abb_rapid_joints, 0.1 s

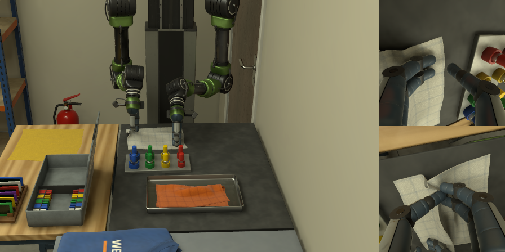R joints -13 -13 134 -11 -83 -166, 403 -167 865, -1 0 -100, -100 7 1, 0, tips 0 -3 140, 12 6 144, -12 3 145. L joints -39 -8 118 -39 -59 -139, 479 11 843, 39 -2 -92, 92 -4 39, 17, tips 0 16 145, 12 -18 147, -12 -17 147. Torso joints 577. Base. Camera 2284 -63 1868, -88 6 -46, 6 100 2
T_ROB_R: MoveAbsJ [-13.0,-13.5,134.5,-10.6,-83.1,-165.6], vmax, fine, tool0;
T_ROB_R: g_MoveTo 0.0;
T_ROB_R: Set_thumb [0.0,-2.8,140.2];
T_ROB_R: Set_index [11.5,5.8,144.2];
T_ROB_R: Set_middle [-11.5,3.5,145.1];
T_ROB_L: MoveAbsJ [-39.4,-7.9,117.5,-38.5,-59.1,-138.7], vmax, fine, tool0;
T_ROB_L: g_MoveTo 16.7;
T_ROB_L: Set_thumb [0.0,16.3,145.4];
T_ROB_L: Set_index [11.5,-17.6,147.1];
T_ROB_L: Set_middle [-11.5,-17.4,147.3];
Set_torso [576.9];
Set_base [0.0,0.0,0.0];

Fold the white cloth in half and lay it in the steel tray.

T_ROB_R: MoveAbsJ [-13.0,-13.4,134.4,-10.6,-83.2,-165.6], vmax, fine, tool0;
T_ROB_R: Set_thumb [0.0,13.7,130.8];
T_ROB_R: Set_index [11.5,-10.5,135.2];
T_ROB_R: Set_middle [-11.5,-15.3,134.8];
T_ROB_L: MoveAbsJ [-37.4,-5.6,114.7,-37.4,-57.2,-139.9], vmax, fine, tool0;
T_ROB_L: g_MoveTo 17.8;
T_ROB_L: Set_thumb [0.0,16.3,145.7];
T_ROB_L: Set_index [11.5,-18.0,148.1];
T_ROB_L: Set_middle [-11.5,-18.1,148.1];
Set_base [0.2,0.0,0.0];
